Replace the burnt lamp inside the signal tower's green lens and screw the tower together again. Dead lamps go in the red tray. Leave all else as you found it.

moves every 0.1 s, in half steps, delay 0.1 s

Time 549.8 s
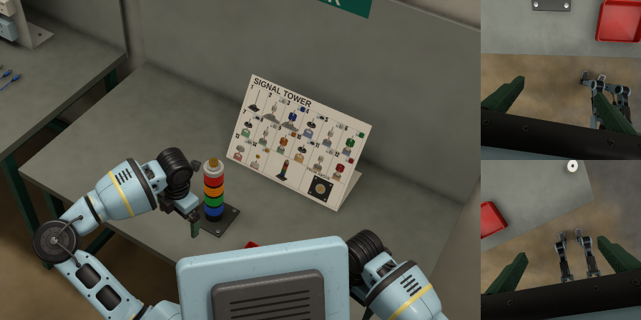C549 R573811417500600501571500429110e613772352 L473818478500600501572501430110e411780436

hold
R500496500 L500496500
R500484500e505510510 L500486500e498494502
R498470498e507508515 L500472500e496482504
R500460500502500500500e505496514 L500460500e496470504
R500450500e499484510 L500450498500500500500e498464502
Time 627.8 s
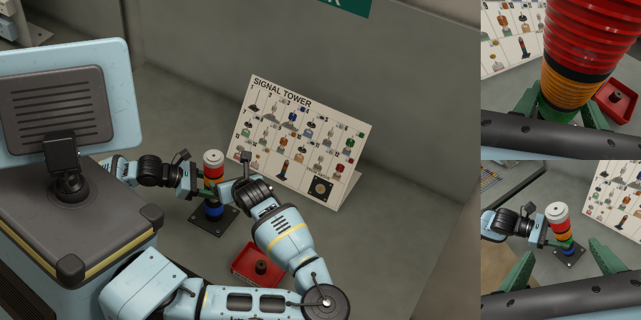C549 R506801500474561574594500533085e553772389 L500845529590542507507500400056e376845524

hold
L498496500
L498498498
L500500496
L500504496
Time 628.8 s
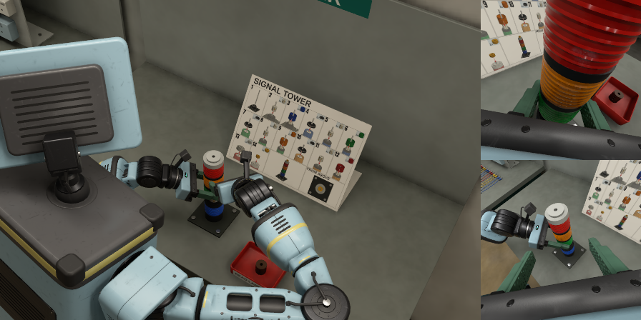C549 R506801500474562574594500533085e553772389 L500846529590542507508500400056e376846523

hold
hold
L500500500
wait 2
L500498502
hold
L498502500
L498506500
L500512500
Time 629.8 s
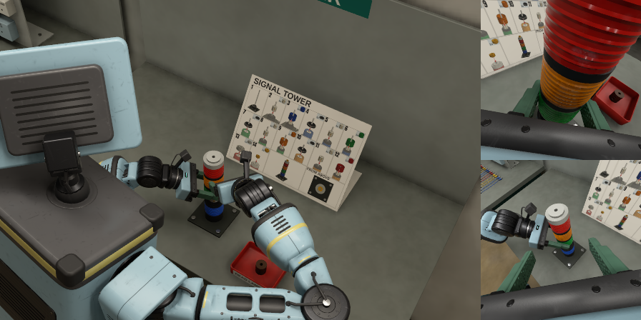C549 R506801500474562574594500533085e553772389 L500846529590542507507500400056e376846523

L500518498
L500522500
L500522500
L498520500
L500516500
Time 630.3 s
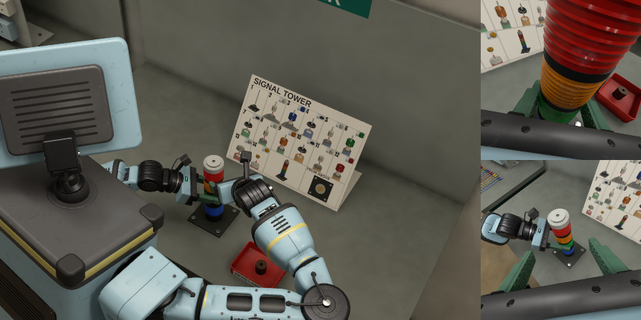C549 R506801500474562574594500533085e553772389 L500852529590542507507500400056e374847522

L500514500
L500512500
hold
hold
hold
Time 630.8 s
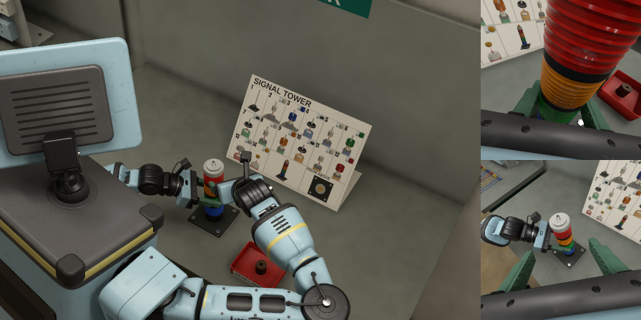C549 R506801500474562574594500533085e553772389 L500855529590542507507500400056e374847521

L498500500500500500524
hold
hold
L500502500
R504504500498500498465 L496502498
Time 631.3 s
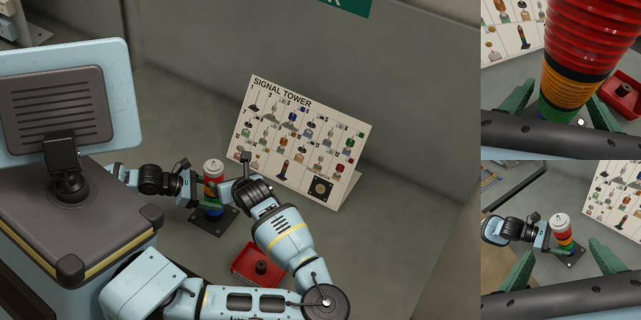C549 R506801500474562574594500533085e553772389 L500855529590542507507500400080e374847521

R510512501494500496500 L486500497
R522526504488500495500 L466498497
R537544507477500492500 L444496496
R545556509471500490500 L429496495
R551560510469500488500 L423492496
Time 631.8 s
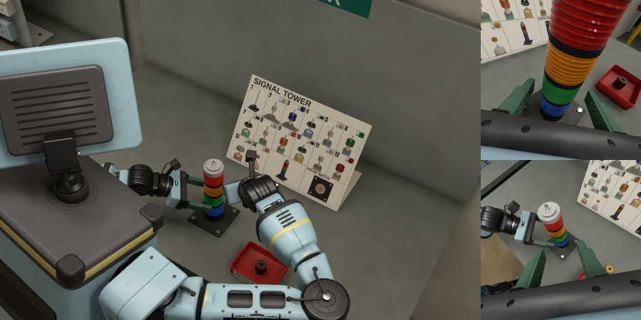C549 R513810502477574564594500533050e553772394 L488854528590542507507500400080e363846521

R555562510467500489500 L421484496500502502500
R555562510467500489500 L426470498500502504500
R553560510467500487500e498494550 L438450501499504508500
R553562508467500487500e494494557 L452430504499506512500
R555560508467502487500e492498557 L464416507499508514500
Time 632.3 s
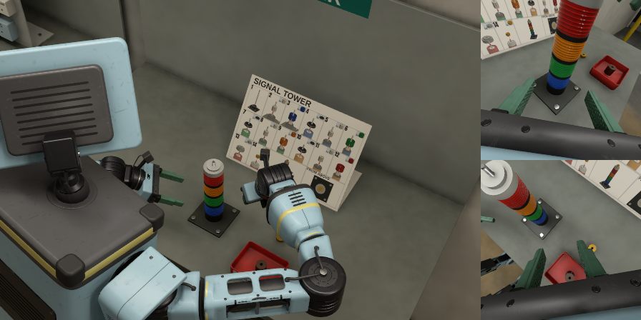C549 R528827504486591538594500533050e552772408 L470843528588547504505500400080e347837528

R555560508467502489500 L473410508499508516500
R555560508469500488500 L477408508499508516500
R555562508469500486500 L479406508501508516500
R551572506471500486500 L479412508501508514500
R543582507475500490500 L481420508499508514500e532454548
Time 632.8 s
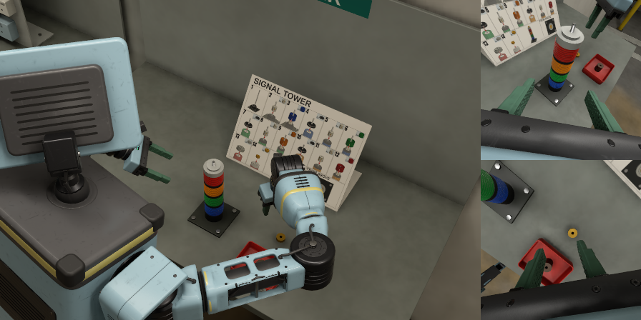C549 R542844506497599510594500533050e549775425 L463819530581559499498501400080e351822545

R530588504481500493500 L485438507499506512500
R516584503490500495500e483534535 L490458503
R508568501 L494478500500502504500
R502544500 L498490500
R500522500
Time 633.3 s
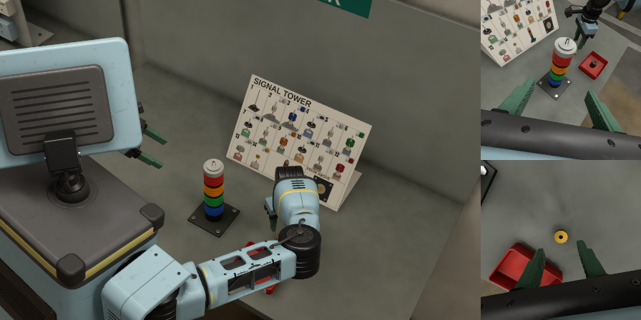C549 R547863507500600500594500533050e545783433 L460809531576564497495500400080e356817550

hold
hold
R500500500
hold
R500506500500500500494
R500516500
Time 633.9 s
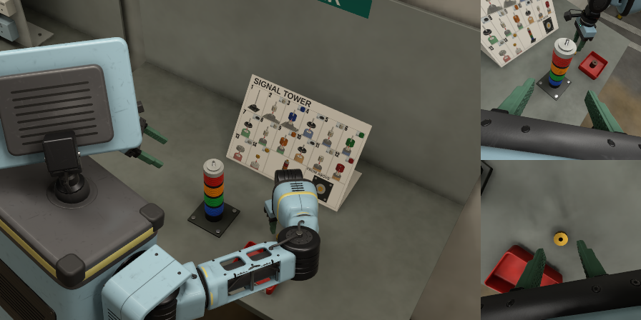C549 R547865506500600500594500533047e544785433 L460809531576564496495500400080e356816551

R498528502
R498540502
R500544500
R500542500
R500534500
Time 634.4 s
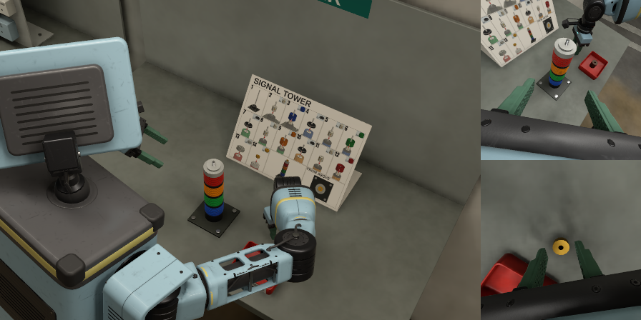C549 R547875507500600500594500533044e542791435 L460809531576564496495500400080e356816551

R500528500
R500518500
hold
hold
R500500500500500500476
